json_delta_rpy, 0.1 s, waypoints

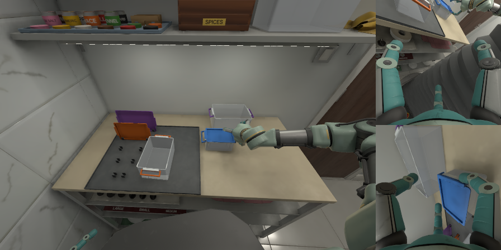R 583 -354 125, 77 -16 -61, -34 71 -62, 90, tips 0 -53 146, 47 27 147, -46 26 146. L 182 218 112, 52 -79 -32, -9 -43 90, 142, tips 0 82 147, 71 -41 147, -71 -41 147. Base. Camera 105 -14 640, 73 -12 -67, -17 -99 0

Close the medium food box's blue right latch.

{"right": {"position": {"x": 0.3, "y": 2.1, "z": 0.9}, "rotation": {"roll": 0.0, "pitch": 0.0, "yaw": 0.1}, "thumb": {"thumb_x": 0.0, "thumb_y": -0.2, "thumb_z": 0.0}, "index": {"index_x": -0.2, "index_y": -0.7, "index_z": -0.2}, "middle": {"middle_x": -0.4, "middle_y": -0.2, "middle_z": -0.2}}, "left": {"position": {"x": 0.3, "y": 0.3, "z": -0.1}, "rotation": {"roll": -0.2, "pitch": -0.1, "yaw": -0.1}}, "base": {"forward": -0.4, "left": -0.2, "turn_left": 0.0}}
